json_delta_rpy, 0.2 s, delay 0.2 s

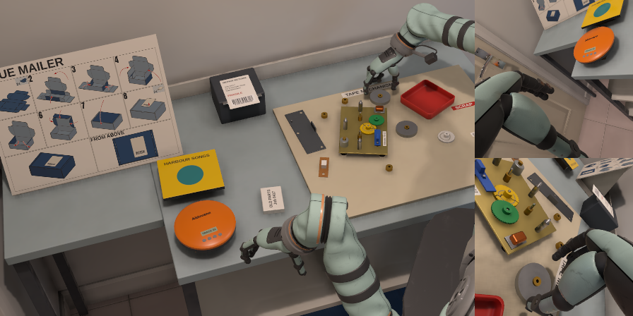R 381 -586 45, 0 0 -100, 84 54 0, 39, tips 13 4 105, 13 75 105, 5 37 62. L 391 102 194, 0 0 -100, -100 0 0, 81, tips 13 10 103, 18 -89 104, 3 -89 105. Base. Camera 83 775 1222, 33 -62 -71, -92 -39 -8

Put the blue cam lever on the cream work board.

{"right": {"position": {"x": -2.9, "y": 13.4, "z": 2.9}, "rotation": {"roll": 0.1, "pitch": 0.1, "yaw": -1.5}, "grip": 0.39, "thumb": {"thumb_x": 0.0, "thumb_y": 8.1, "thumb_z": 0.0}, "index": {"index_x": 0.0, "index_y": -8.2, "index_z": 0.0}}, "left": {"position": {"x": 0.3, "y": 0.0, "z": -0.1}}}
